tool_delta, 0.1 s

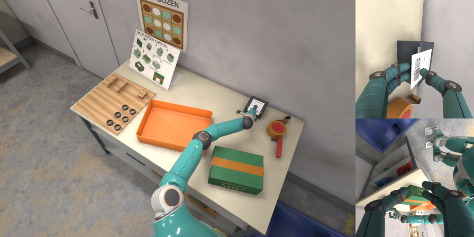R 567 875 -23, -38 83 40, -86 -16 -49, 29, tips 0 -24 145, 12 23 147, -12 23 147. L 480 1037 761, 47 53 71, 29 -85 44, 20, tips 0 19 145, 12 -18 146, -12 -18 146. Base. Camera 1117, 0 83 56, 100 1 0

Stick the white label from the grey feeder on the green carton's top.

R500500500500500500501t500501500i500500500m500500500 L500500500500500500492t500496500i500504500m500505500 B500500500
